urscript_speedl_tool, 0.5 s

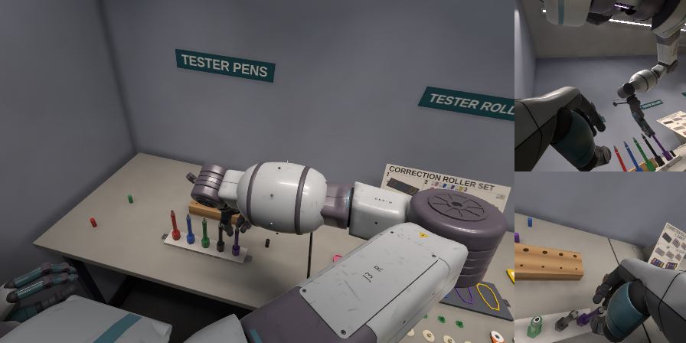R -15 613 515, -8 99 -7, 75 11 66, 22, tips 21 37 153, 34 79 155, 9 79 155. L -418 632 324, 74 26 62, -20 96 -17, 30, tips 22 -33 154, 30 -83 155, 6 -84 154. Base. Camera 1598, 5 60 80, 100 -8 0

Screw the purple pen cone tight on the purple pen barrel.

speedl(in_tool([-0.005, 0.001, -0.013, 0.01, -0.19, -1.69]), a=5) # right
rq_move(208) # right
set_thumb([0.000, 0.000, 0.000]) # right
set_index([0.000, 0.000, 0.000]) # right
set_middle([0.000, 0.000, 0.000]) # right
speedl(in_tool([0.000, 0.000, 0.000, 0.00, 0.00, 0.00]), a=5) # left
rq_move(191) # left
set_thumb([0.000, 0.000, 0.000]) # left
set_index([0.000, 0.000, 0.000]) # left
set_middle([0.000, 0.000, 0.000]) # left
set_base([0.000, 0.000, 0.000])
